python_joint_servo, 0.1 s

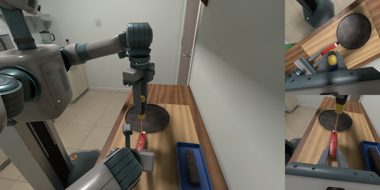R joints 70 81 -83 125 -70 45 -45, 473 -276 50, 19 68 -71, 96 -27 0, 30. L joints 102 -9 -81 83 101 -98 -127, 494 -194 207, 0 0 -100, 64 77 0, 29. Torso joints 605. Base. Camera 455 -623 505, 9 87 -49, 99 -12 -2
right.servo_j([1.224, 1.419, -1.449, 2.184, -1.215, 0.783, -0.784])
right.gripper.move(0.030)
left.servo_j([1.786, -0.152, -1.421, 1.445, 1.768, -1.707, -2.211])
left.gripper.move(0.029)
torso.move(0.605)
base.move(0.000, 0.000, 0.000)

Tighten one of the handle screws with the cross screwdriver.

right.gripper.move(0.019)
left.servo_j([1.806, -0.152, -1.432, 1.438, 1.789, -1.697, -2.017])
left.gripper.move(0.000)
